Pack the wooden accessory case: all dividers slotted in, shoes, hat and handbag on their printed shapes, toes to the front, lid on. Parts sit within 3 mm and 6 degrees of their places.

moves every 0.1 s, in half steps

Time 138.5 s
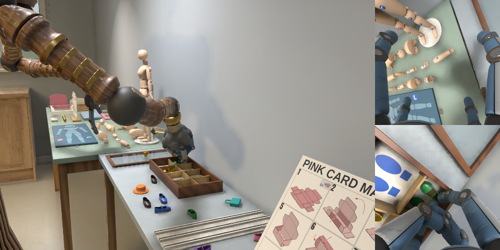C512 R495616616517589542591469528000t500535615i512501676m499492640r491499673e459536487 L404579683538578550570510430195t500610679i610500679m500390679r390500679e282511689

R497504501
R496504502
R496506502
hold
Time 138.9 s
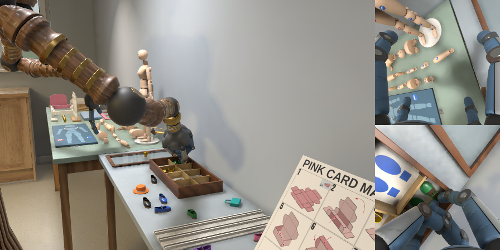C512 R495616617517589542591469528000t500535615i512501676m499492640r491499673e459537487 L404579683538578550570510430195t500610679i610500679m500390679r390500679e282511689

hold
Rt500499506i493497499r488500505
Rt500499505i493496499r487500506
Ri493495499r486499507
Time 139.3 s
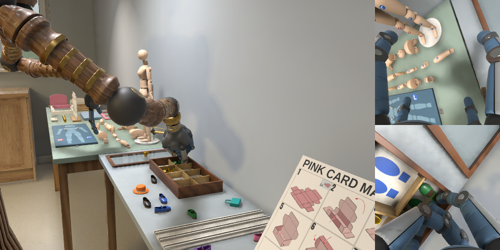C512 R495616617517589542591469528000t500535614i508501676m499492640r486500675e459537487 L404579683538578549571510430195t500610679i610500679m500390679r390500679e282511689

Rt500499506i494494499r484498507
Rt500500507i497493501
Ri503494503r489498504
Ri510495505r493497502
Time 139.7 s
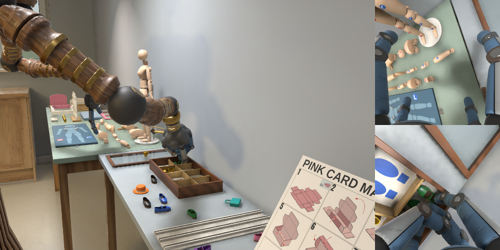C512 R495615618518589542591469528000t500535614i505499677m499492639r481499678e459536488 L404579683538578550571510430195t500610679i610500679m500390679r390500679e282511689

Ri512497505r497497500
Ri510498503r500498498
Rt500499506i510500503r501499499
Rt500499505i511501504r499499500
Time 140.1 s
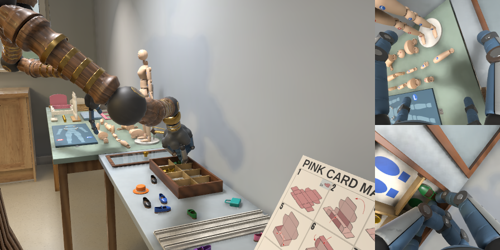C512 R495616617518589542591469528000t500534615i509499677m499492639r487499674e459536487 L404579683538578549570510430195t500610679i610500679m500390679r390500679e282511689

Ri513502505r497500502
Rt500500506i515503507r493500505
R498504499t500500507i515504507r491499506
R498500499i513504506r489499506
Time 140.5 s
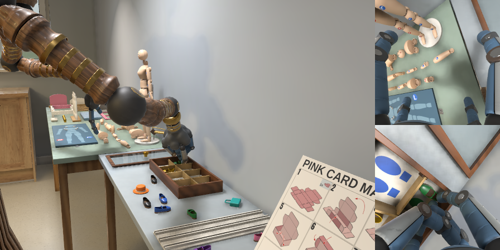C512 R495616617517589542591469529000t500535614i511500677m499492639r487500675e459537487 L404579683538578549570510430195t500610679i610500679m500390679r390500679e282511689

R498490496r487498506
R496478491i512503506r487497505
R497468477498506503500i509500504r490497502
R499464460497512505500t500499505i502496502r496498498e507490474
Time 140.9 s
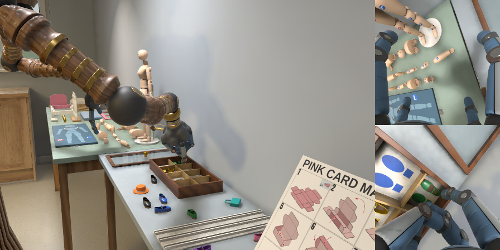C512 R495611614517590540592471526000t500535615i521503683m499492639r475497680e459536485 L404579683538578549570510430195t500610679i610500679m500390679r390500679e282511689

R501468436495520509500i494496498r506501496e503494460
R506476413492528514500i492498497r508502499e497500451
R509486391488536516500t500500506i493500497r507503500e489506444
R512494379485544517500t500500507i496500498m501493488r507502500e486508442
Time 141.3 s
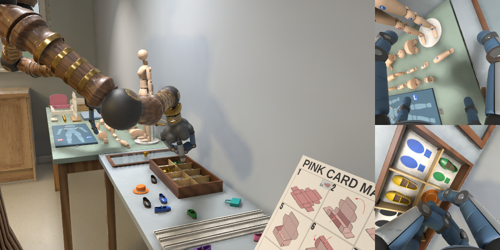C512 R496606593517594530598481505000t500534614i514500680m499492639r482499678e458536473 L404579683538578549570510430195t500610679i610500679m500390679r390500679e282511689

R514496373484548516500r507501499e483508443
R514496373484548516500r505501500e481508446
R514498373483548513500r502500501e480506448
R515498371482548510500e478506452
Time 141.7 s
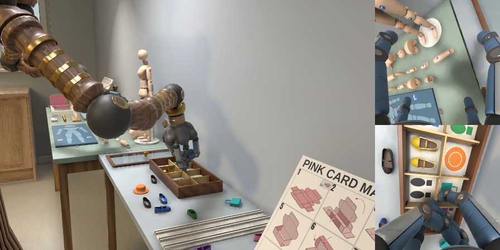C512 R499606565515598514595489471000t500535615i513500679m500492639r487500678e453539459 L404579683538578549570510430195t500610679i610500679m500390679r390500679e282511689

R515496371481548508500t500499506m500492489e477504453
R514496373482550506500t500499505e477504456
R514498373482550503500e476504458
R514500373480550502500t500500506e475504459
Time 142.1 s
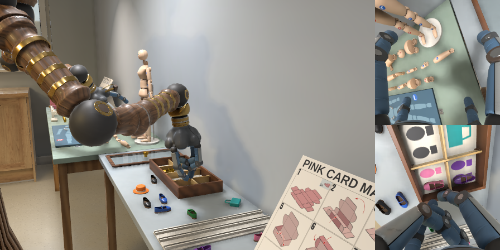C512 R502605537514599497579487439000t500534614i513500679m499492639r487500679e446540447 L404579683538578549570510430195t500610679i610500679m500390679r390500679e282511689

R515498371481550500500t500500507m501493488e476504462
R514498373482548499500e474502461
R512500379481546496500e477502465
R512504391483542494500e478502470
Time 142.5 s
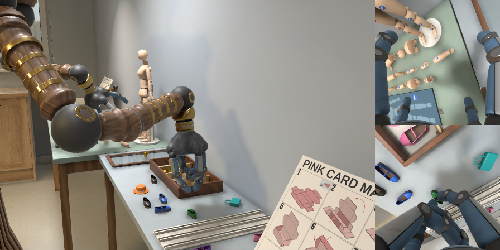C512 R504605513511598482556479420000t500535614i513500679m500492638r488500679e439541438 L404579683538578549570510430195t500610679i610500679m500390679r390500679e282511689

R510508413487532494500e482502480
R508512437490522497500t500499506m500492489e487502487
R504512463492512498500t500499505e494502494
R501510482497506498500e498502499
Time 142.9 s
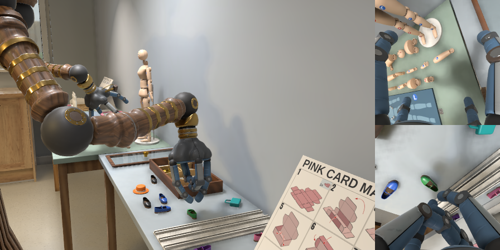C512 R506608498510596473540471413000t500534614i513500679m499492639r488500679e436542434 L404579683538578550570510430195t500610679i610500679m500390679r390500679e282511689

R500504493498502499500t500500506
Rt500500507
hold
hold
Ri507500501r493500501
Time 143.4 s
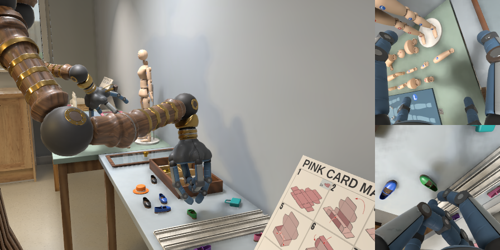C512 R506608497510596472539471413000t500535614i513500679m499492638r488500679e435542434 L404579683538578550570510430195t500610679i610500679m500390679r390500679e282511689

hold
R498500499t500499505i507500500r493500500
Ri503500499r497500500
hold
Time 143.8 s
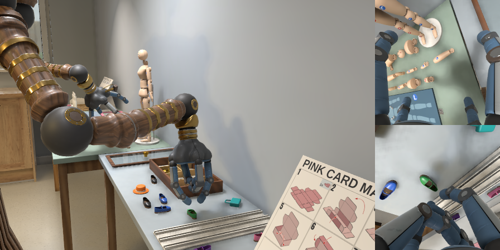C512 R506609497510596472539471413000t500534614i520500679m499492639r481500679e435542434 L404579683538578550570510430195t500610679i610500679m500390679r390500679e282511689

Rt500500506
Rt500500507m501493488
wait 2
R497508501500502500500
R497516505500504500500
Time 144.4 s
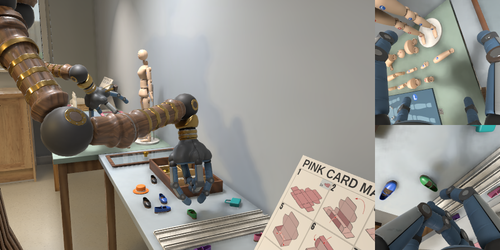C512 R506609497510596472539471413000t500535614i520500679m500492638r480500679e435542435 L404579683538578550570510430195t500610679i610500679m500390679r390500679e282511689

R496524507500504500500t500499506m500492489
R494528506500504500500t500499505
R496526500
R499520495t500500506
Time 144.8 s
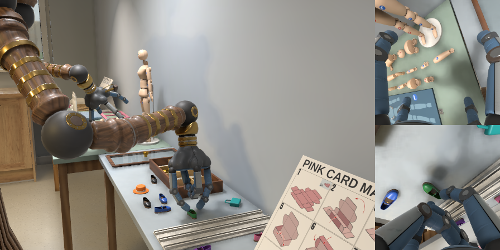C512 R506615499509596472536470412000t500534614i520500679m499492639r480500679e434545437 L404579683538578549570510430195t500610679i610500679m500390679r390500679e282511689

R501514494t500500507m501493488
R500510496
hold
hold
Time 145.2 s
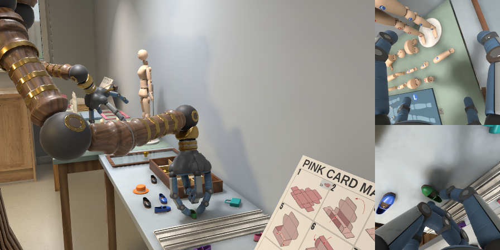C512 R506618498509596472536471412000t500535614i520500679m500492638r480500679e433546437 L404579683538578550570510430195t500610679i610500679m500390679r390500679e282511689

hold
Rt500499506m500492489
Ri493500499r507500499
Ri484500491r516500491
Ri484500491r516500491
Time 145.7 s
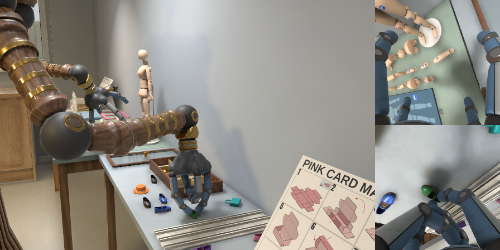C512 R506618498509596472536471412000t500534614i511500675m499492639r489500676e433546437 L404579683538578550570510430195t500610679i610500679m500390679r390500679e282511689

Rt500500507i485500491r515500491
Ri485500490r515501490
hold
hold
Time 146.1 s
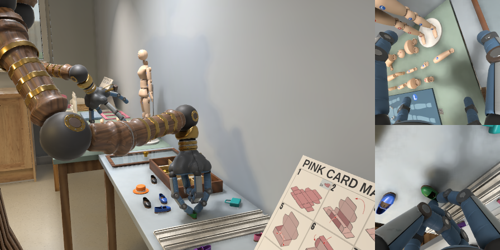C512 R506618498509596472536471412000t500535614i511500675m499492639r489500676e433546437 L404579683538578550570510430195t500610679i610500679m500390679r390500679e282511689

Rr515500490
Rt500499505r515499490
hold
R498500499
